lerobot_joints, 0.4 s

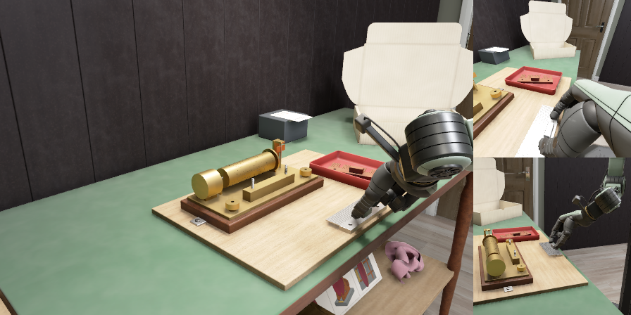R joints -71 -11 105 -48 -105 145, 349 214 43, 51 18 -84, 33 -95 0, 25, tips 20 26 149, 20 87 150, 8 52 89, -13 48 80. Torso joints 751. Camera -153 732 386, 85 -41 -34, -44 -90 0
{"j1.pos": -71.5, "j2.pos": -11.2, "j3.pos": 105.3, "j4.pos": -47.5, "j5.pos": -105.1, "j6.pos": 145.2, "grip.pos": 22, "thumb_x.pos": 19.8, "thumb_y.pos": 25.5, "thumb_z.pos": 148.7, "index_x.pos": 19.7, "index_y.pos": 87.0, "index_z.pos": 150.2, "middle_x.pos": 8.4, "middle_y.pos": 51.9, "middle_z.pos": 89.1, "ring_x.pos": -13.4, "ring_y.pos": 48.5, "ring_z.pos": 79.6, "t1.pos": 750.7}

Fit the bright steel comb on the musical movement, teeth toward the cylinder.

{"j1.pos": -71.4, "j2.pos": -11.2, "j3.pos": 104.8, "j4.pos": -47.4, "j5.pos": -104.8, "j6.pos": 145.5, "grip.pos": 17, "thumb_x.pos": 18.8, "thumb_y.pos": 29.5, "thumb_z.pos": 148.7, "index_x.pos": 19.7, "index_y.pos": 82.0, "index_z.pos": 150.2, "middle_x.pos": 8.3, "middle_y.pos": 52.4, "middle_z.pos": 88.6, "ring_x.pos": -13.3, "ring_y.pos": 48.5, "ring_z.pos": 79.7, "t1.pos": 750.6}
